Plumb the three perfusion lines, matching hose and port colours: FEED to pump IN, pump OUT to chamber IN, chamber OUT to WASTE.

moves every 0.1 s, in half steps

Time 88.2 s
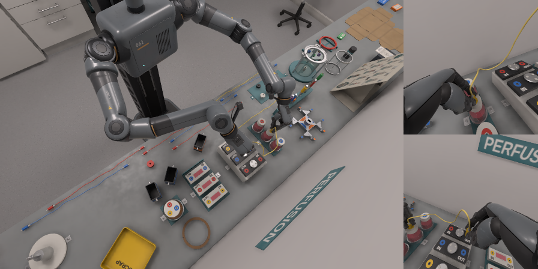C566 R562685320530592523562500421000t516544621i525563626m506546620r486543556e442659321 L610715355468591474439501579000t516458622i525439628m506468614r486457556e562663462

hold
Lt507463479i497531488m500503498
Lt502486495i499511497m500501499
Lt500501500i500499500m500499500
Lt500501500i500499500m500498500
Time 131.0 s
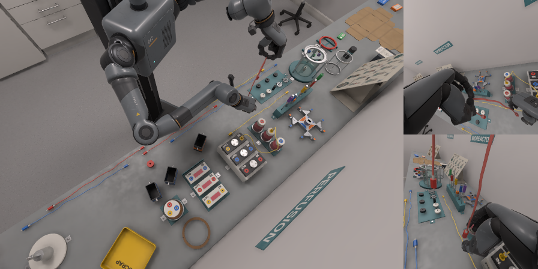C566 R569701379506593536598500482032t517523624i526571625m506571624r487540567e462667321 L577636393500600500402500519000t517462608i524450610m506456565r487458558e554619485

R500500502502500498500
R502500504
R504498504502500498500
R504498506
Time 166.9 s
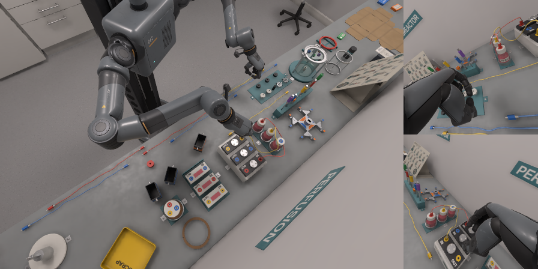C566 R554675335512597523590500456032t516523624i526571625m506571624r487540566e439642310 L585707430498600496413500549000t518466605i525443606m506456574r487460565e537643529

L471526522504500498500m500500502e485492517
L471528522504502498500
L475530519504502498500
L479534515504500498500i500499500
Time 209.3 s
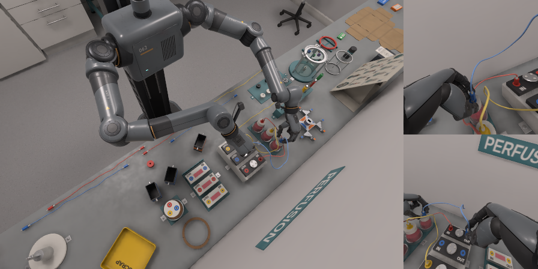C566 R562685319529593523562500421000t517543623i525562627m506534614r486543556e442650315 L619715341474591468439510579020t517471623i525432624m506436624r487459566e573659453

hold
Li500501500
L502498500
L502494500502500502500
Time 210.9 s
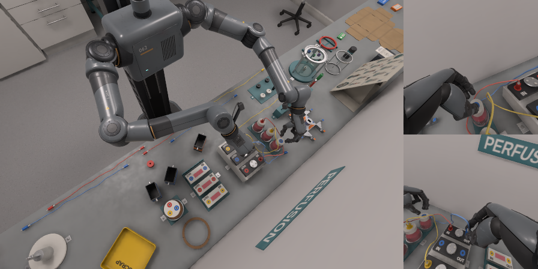C566 R562685319529593523562500421000t517543623i525562627m506534614r486543556e442650315 L621710340470593477439500579020t517471623i525435625m506435625r487459566e574656447

hold
hold
L492502500
L486504499500498500500
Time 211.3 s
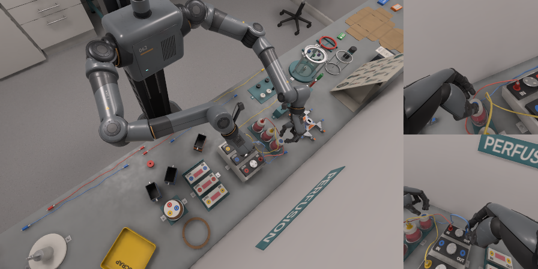C566 R562685319529593523562500421000t517543623i525562627m506534614r486543556e442650315 L620710340470593477438500579020t517471623i525435625m506435625r487459566e574656447

L484504499
L486502497
L492502500
hold
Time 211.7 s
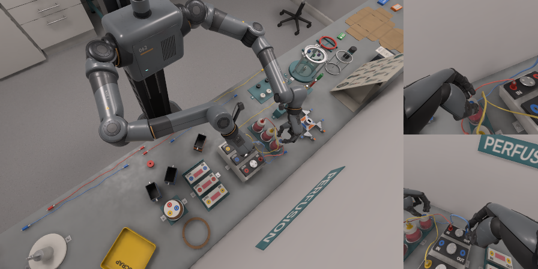C566 R562685319529593523562500421000t517543623i525562627m506534614r486543556e442650315 L618711339471593477438500578020t517471623i525435625m506435625r487459566e574656449

hold
hold
hold
Lt500497500i500503500m500504500
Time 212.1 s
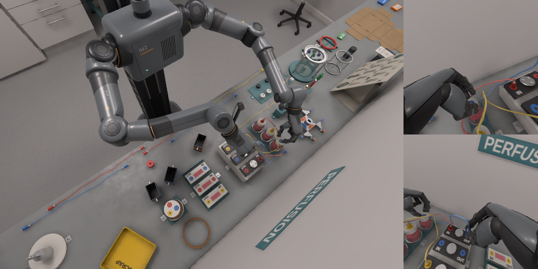C566 R562685319529593523562500421000t517543623i525562627m506534614r486543556e442650315 L618711339470593477438500578020t517471623i525435625m506435625r487459566e574656449

Lt500496500i500504500m500505500
Li500505500m500505500
Lt500496500i500505500m500505500
Lt500496500i500505500m500505500
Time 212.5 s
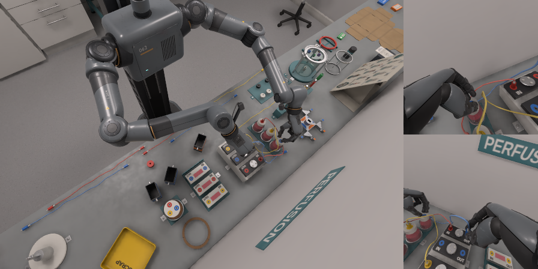C566 R562685319529593523562500421000t517543623i525562627m506534614r486543556e442650315 L618711339470593477438500578009t517467623i525441625m506441625r487459566e574656449

Li500505500m500506500
L500500500t500496500i500505500m500506500
L502500500t500496500i500505500m500505500
L506502500t500496500i500504500
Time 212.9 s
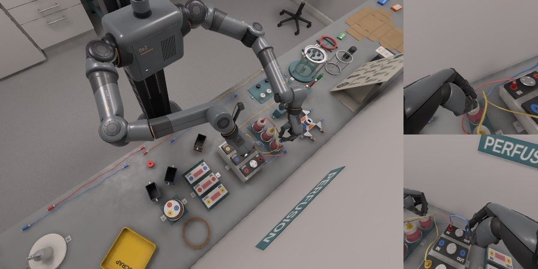C566 R562685319529593523562500421000t517543623i525562627m506534614r486543556e442650315 L618711339470593477438500578000t517462623i524447625m506448625r487459566e574656449

L510502501t500496500
L510504503
L510504503t500495498i500504498m500503498
L508506502t501489496i499507497m500506497r500500497
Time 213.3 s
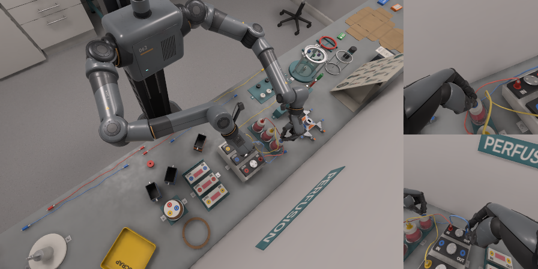C566 R562685319529593523562500421000t517543623i525562627m506534614r486543556e442650315 L620712340470593477438500578000t517460623i524448625m506450624r487459566e574657447

L506510500t501488496i499507497
L502518500t500497499i500503499m500501499r500500497
L500522500t500498499m500499500r500500497
L500520502r500500497
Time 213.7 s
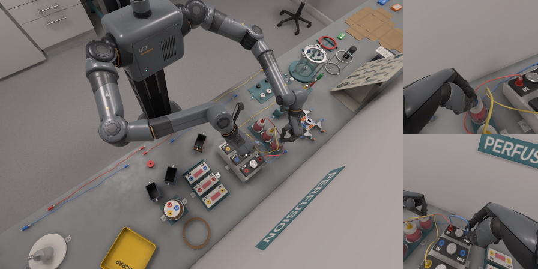C566 R562685319529593523562500421000t517543623i525562627m506534614r486543556e442650315 L621716340470593477438500578000t517459623i524448624m506450624r487459562e573658446

L500516502i500503499
L500512502r500499499
L500512502m500500501
R504502500 L500512504
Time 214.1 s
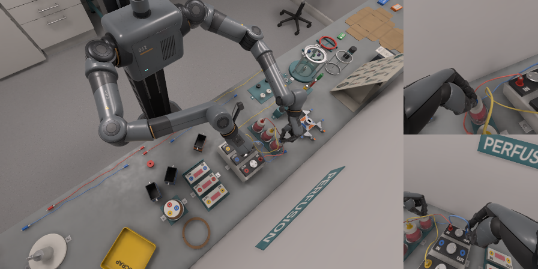C566 R562684319529593523562500421000t517543623i525562627m506534614r486543556e442650315 L621716340471593476438501578000t517460623i524448624m506451623r487458561e573659446

Lm500500501
hold
L500512504502500500500
hold
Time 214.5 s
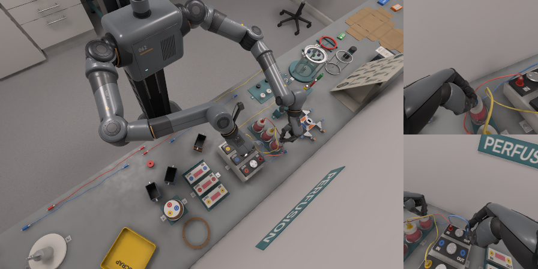C566 R562684319529593523562500421000t517543623i525562627m506534614r486543556e442650315 L621716340471593476438501578000t516460623i524449624m506451623r487458561e573659446

L500510502
L500506502
L500504502
hold
L500504500
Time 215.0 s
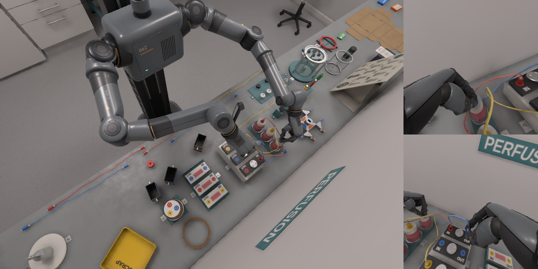C566 R562685319529593523562500421000t517543623i525562627m506534614r486543556e442650315 L621716340471593477438500578000t516460623i524449624m506451623r487458561e573659446

hold
R498500500
hold
hold
hold
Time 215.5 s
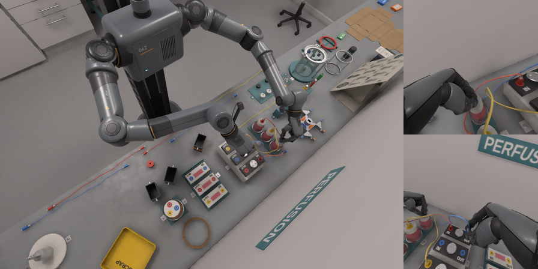C566 R562685319529593523562500421000t517543623i525562627m506534614r486543556e442650315 L621716340471593477438500578000t517460623i524449624m506451623r487458561e573659446

R502500500 Lt501498500i500501500m500498501r500501501
Lt500504500i500495500m500492501r500501503
Lt500509500i501489500m500486501r500501505
Lt500511500i501487500m500485501r500501505
L498502500498500500500m500486502
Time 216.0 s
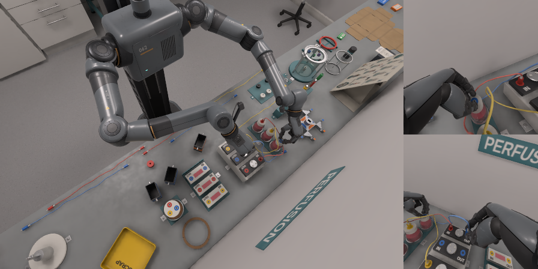C566 R562684319529593523562500421000t517543623i525562627m506534614r486543556e442650315 L621716340471593477438500578013t517469623i525438625m506441623r487460566e573659446

Lm500488502
Li500499500m500491502
Lm500493502
Lm500495502
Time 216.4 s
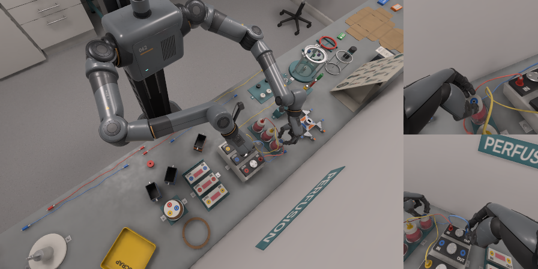C566 R562684319529593523562500421000t517543623i525562627m506534614r486543556e442650315 L621716340471593476438501578022t517471623i525435625m506431625r487460567e573659446

hold
L502500500m500503500
L504498504m500505499
L510496507e502490500
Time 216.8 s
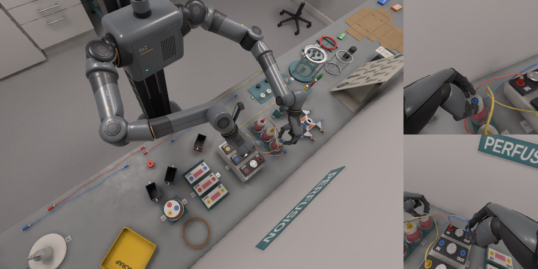C566 R562685319529593523562500421000t517543623i525562627m506534614r486543556e442650315 L622717340471593476438501578022t517472623i525435625m506431625r487460567e573659446

L513496511m500504499
L513494513
hold
hold
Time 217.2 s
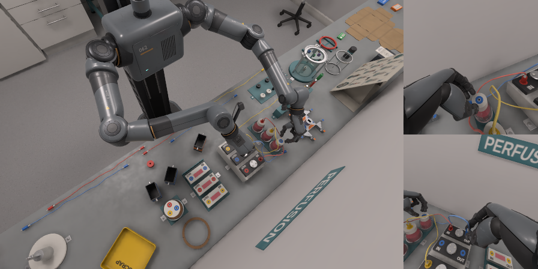C566 R562685319529593523562500421000t517543623i525562627m506534614r486543556e442650315 L624716342471593476438501578020t517472623i525435625m506435624r487460567e573658447

hold
R500500500
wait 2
L500500498
hold
L498500498
hold
